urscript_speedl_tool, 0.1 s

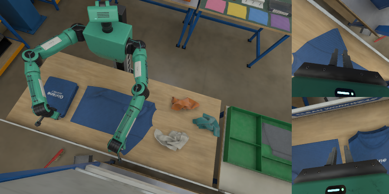R -580 1145 274, 0 100 -1, -96 0 28, 22. L -112 1141 60, -1 100 -1, -99 -1 -14, 16. Base. Camera 2123, 7 93 37, 100 -8 0

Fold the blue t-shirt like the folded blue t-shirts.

speedl(in_tool([-0.012, -0.007, 0.036, 0.00, -0.01, -0.44]), a=5) # right
rq_move(196) # right
speedl(in_tool([-0.004, -0.007, 0.031, 0.01, 0.03, 0.12]), a=5) # left
rq_move(212) # left
set_base([0.000, 0.000, 0.00])
